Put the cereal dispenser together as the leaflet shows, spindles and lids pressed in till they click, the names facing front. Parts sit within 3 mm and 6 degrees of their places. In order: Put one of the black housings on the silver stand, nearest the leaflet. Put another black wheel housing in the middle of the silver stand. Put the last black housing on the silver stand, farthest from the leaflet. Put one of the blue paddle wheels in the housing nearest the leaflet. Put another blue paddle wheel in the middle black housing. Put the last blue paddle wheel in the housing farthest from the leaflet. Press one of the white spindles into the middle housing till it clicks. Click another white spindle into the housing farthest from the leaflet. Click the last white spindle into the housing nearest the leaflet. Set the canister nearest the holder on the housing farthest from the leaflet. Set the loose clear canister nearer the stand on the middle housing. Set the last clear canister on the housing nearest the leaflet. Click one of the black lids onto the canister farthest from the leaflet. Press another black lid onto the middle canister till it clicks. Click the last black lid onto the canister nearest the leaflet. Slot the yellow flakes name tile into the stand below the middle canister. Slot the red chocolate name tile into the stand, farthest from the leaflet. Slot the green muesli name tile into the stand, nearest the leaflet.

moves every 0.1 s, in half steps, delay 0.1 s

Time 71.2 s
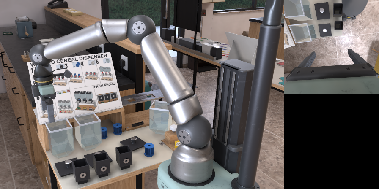C522 R412629511500600500546500411110e500547508

hold
B497500500
B488500500
B477500500
B465499501
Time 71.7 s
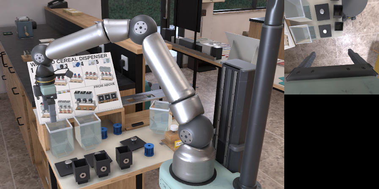C522 R415629512500600500546500411110e502547508

B455499501
B448500501
B442499501
B437499501
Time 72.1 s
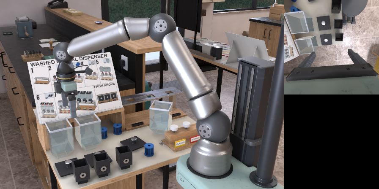C522 R433629522500600500546500411110e518547517

B435499501
B436499501
B439500501
B443499501
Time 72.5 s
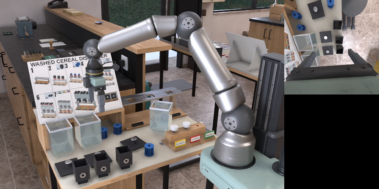C522 R458629535500600500546500411110e543547530

B449499501
B458500500
B467500500
B478500500
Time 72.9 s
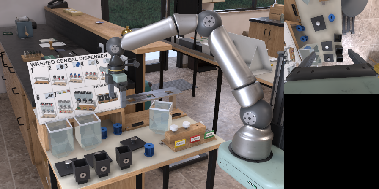C522 R477629545500600500547500412110e563547541

B490500500
hold
hold
hold
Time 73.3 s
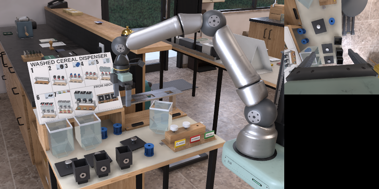C522 R480629546500600500547500412110e568547544

hold
R498504498500504500466
R495510493500510502500
R490518488501518504500
R489524485503526505500
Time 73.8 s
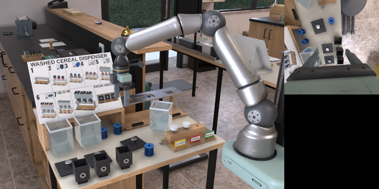C522 R480630546499600500543500410077e568548543

R485528483503532505500
R484532480501534504500
R484534478501536506500
R484532478503536507500
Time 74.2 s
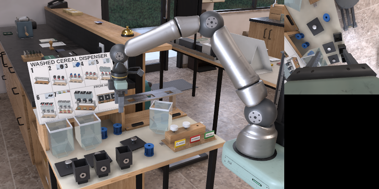C522 R477636542496600502522503402076e565548541

R484532478503536507500
R484534478503536507500
R486532481503534507500
R484532480503534507500
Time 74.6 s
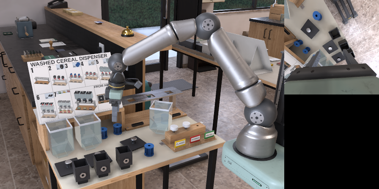C522 R473644537492600506494505400076e561549536

R484534480501536506500
R484534478501536506500
R486532479503536505500e477512481
R486532479503536505500
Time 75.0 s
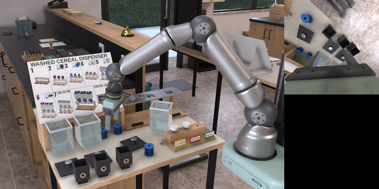C522 R470651533490599509467506406076e556551531

R484534480503536507500
R486534481503536507500
R486532481503536507500
R486532481503536507500
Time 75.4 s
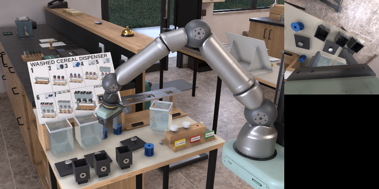C522 R466658528489598515442506419076e550554526

R486532479503534507500
R484534478503534507500
R484534480501536506500
R486532481501536506500
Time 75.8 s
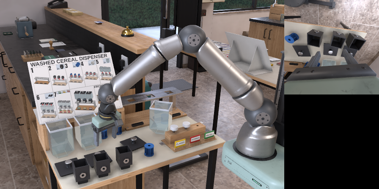C522 R463666524489597519422504438076e545558519

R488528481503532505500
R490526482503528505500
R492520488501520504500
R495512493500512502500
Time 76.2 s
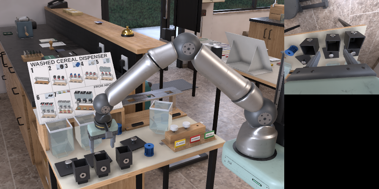C522 R460672520491597523409501459076e539563512

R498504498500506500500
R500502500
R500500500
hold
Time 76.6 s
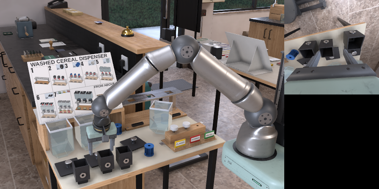C522 R460674519491597524406500465076e538565511

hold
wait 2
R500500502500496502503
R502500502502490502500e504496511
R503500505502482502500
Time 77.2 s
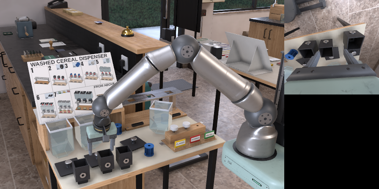C522 R459674519490597524407500462079e538565511

R501502506502474502500
R503502507502468502500
R503502507501464504500
R504502509501462504500
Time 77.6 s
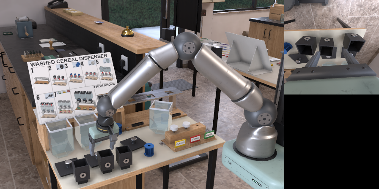C522 R460674520483596522417499444079e540563514

R505502507501464504500
R503502507501464504500
R503500507501464504500
R503502507501464504500
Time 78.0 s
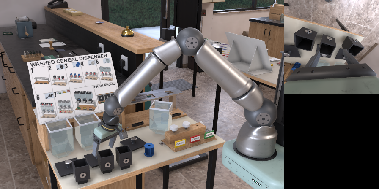C522 R461675522474595517436497423079e543560519

R505502507503464505500
R505502507503464505500
R505502507501462504500
R505502507501462504500
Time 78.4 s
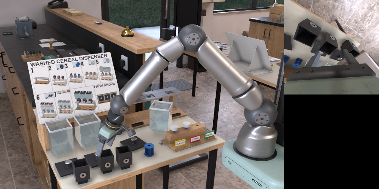C522 R462675524467594511460497408079e546558524

R505502507501464504500
R503500505501464504500
R505502507502464502500
R505502505502464502500
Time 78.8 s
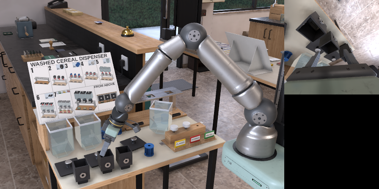C522 R463675525462593502488497401079e549558533

R505502505501464504500
R507502506501464504500e516516562
R507502506501464504500
R505502507501468504500
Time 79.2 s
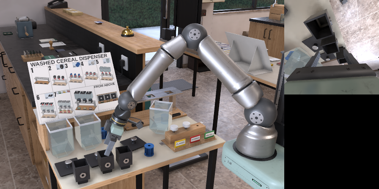C522 R464676526460592493516499401079e552560545

R503502505501472504500
R504502503502478502500
R504500503500486502500
hold
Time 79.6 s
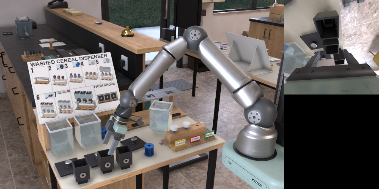C522 R465676527460591486535501406079e554564555

R500500500500498500500
hold
hold
hold
R498512500
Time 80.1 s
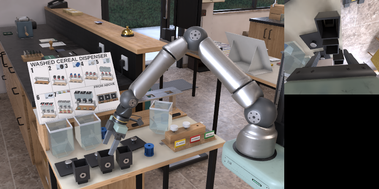C522 R465676527460591485536501407079e555565556

R494526499
R491544496
R489558494
R489558494
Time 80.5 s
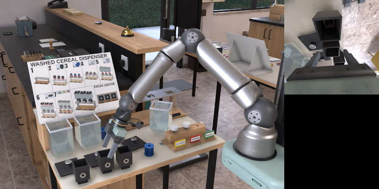C522 R464681527460591485536501407079e551568556

R491550494
R493534496500500500500
R496520499
R498508500
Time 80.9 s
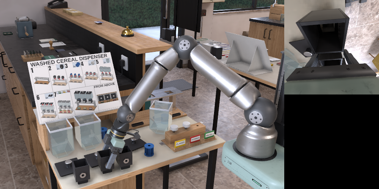C522 R462692525461591485536500407079e545574553

hold
hold
R502500502500500500460
R502500500500500500460
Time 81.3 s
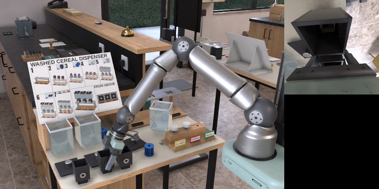C522 R461693525460591485536500407079e544574553

R500500500500500500460
R500500500500500500490
R500500500500500500490
R500500500500500500490
hold
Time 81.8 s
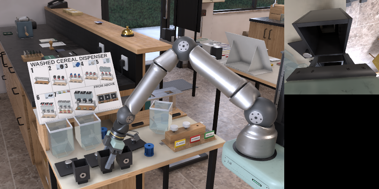C522 R462693526460591485536500407062e544574553

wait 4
R500492500
R500482500
R502464502
R501444506
R502424511e541476529
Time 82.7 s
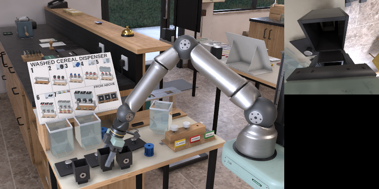C522 R462689526460591485536500407062e546572554

R503414515e547474532
R505410526498498500500e549472529
R505416534e549474529
R510430551500498500500e548486534
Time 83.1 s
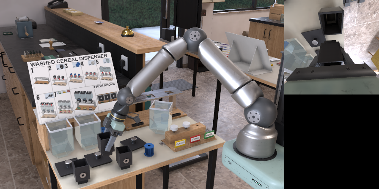C522 R462671529461591485537500407062e556566559

R513446568500498500500
R515460585500498500500
R518470593500498500500
R517474595500496500500
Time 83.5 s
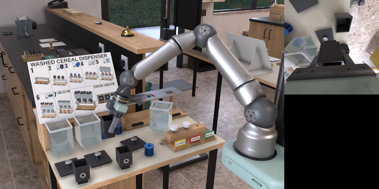C522 R465659544461591484538500408062e567564568

R519474598
R518474600500498500500
R519474598500498500500
R519476598500496500500e533528539
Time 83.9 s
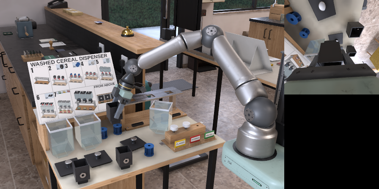C522 R469653565461591483540500408062e577567577

R519474598
R518476600500498500500
R519476598500498500500
R518474600500498500500
